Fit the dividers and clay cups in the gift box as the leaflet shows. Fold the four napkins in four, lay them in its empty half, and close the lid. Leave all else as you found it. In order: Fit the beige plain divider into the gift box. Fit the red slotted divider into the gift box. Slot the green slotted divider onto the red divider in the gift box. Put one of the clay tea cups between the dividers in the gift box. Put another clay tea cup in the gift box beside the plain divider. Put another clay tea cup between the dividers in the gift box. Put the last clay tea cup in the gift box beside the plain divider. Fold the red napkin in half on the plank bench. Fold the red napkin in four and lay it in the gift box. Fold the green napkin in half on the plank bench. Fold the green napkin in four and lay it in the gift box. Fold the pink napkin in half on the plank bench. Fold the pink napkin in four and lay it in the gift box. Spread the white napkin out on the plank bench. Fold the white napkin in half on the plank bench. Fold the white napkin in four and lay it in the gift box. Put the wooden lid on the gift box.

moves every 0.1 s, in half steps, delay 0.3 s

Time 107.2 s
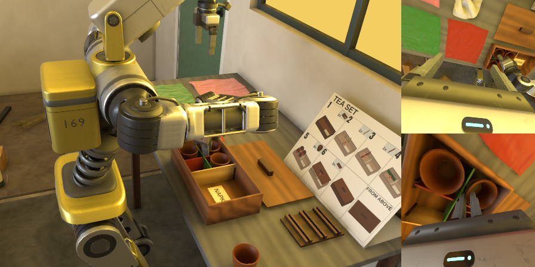C533 R520693514508598518539480590011e544612443 L513621573500600500537500407110e440562573

R499482498
R499476496
R499470496
R499460496
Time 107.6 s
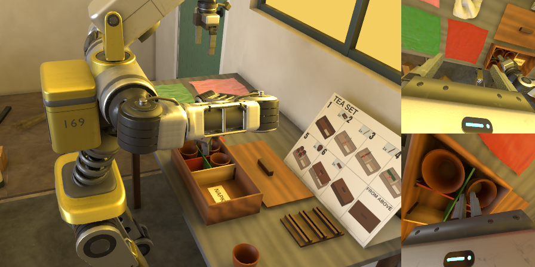C533 R519692514508598518539480590011e544611443 L513621573500600500537500407110e440562573

R500454492498500499511
R504456480
R509462467498500501500
R514472452495500503500
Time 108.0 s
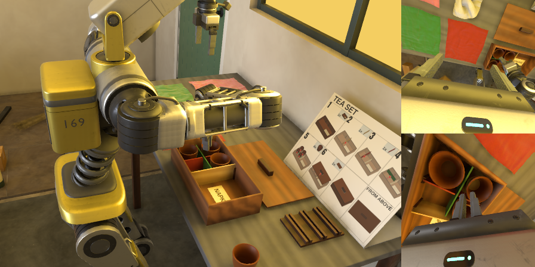C533 R519685513508598518539480590011e545607442 L513621573500600500537500407110e440562573

R516482436493500504500
R518494422491500504500e520480439
R522500417491500504500
R520502414491500504500
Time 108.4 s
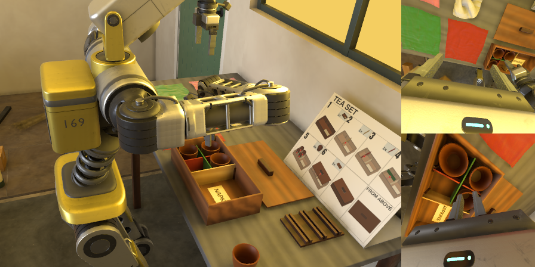C533 R521676506507598516539483590022e548602435 L513621573500600500537500407110e440562573

R521502412491500504500
R523500413490500505500
R520500414488500505500
R520502414489500503500
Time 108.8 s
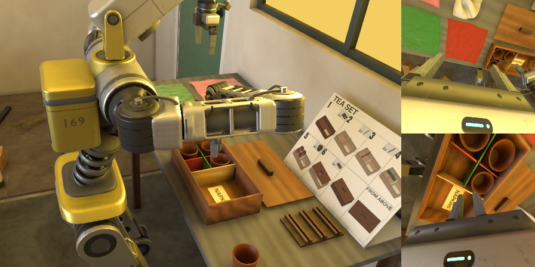C533 R525676488504599510539489591022e552599421 L513621573500600500537500407110e440561573

R521502412491500504500
R521500412491500504500e488488424
R520500414489500503500
R522500415488502505500
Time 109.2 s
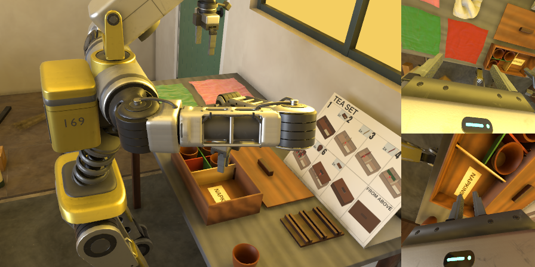C533 R530676469501600502539497592022e553597404 L513621573500600500537500407110e440561573

R522500415490502505500
R521502412491500504500
R521500412491500504500
R520500414491500504500
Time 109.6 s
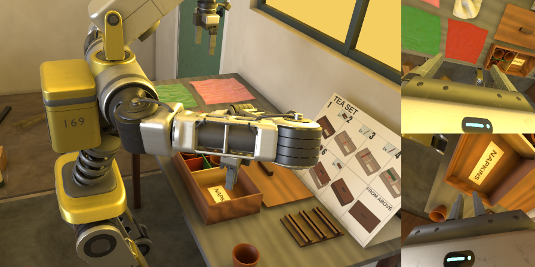C533 R536676448497600494540506591022e548596382 L512621573500600500537500407110e440561573

R522502417489500503500e463498440
R520506424491500504500
R519510435493500504500
R516520451493500502500
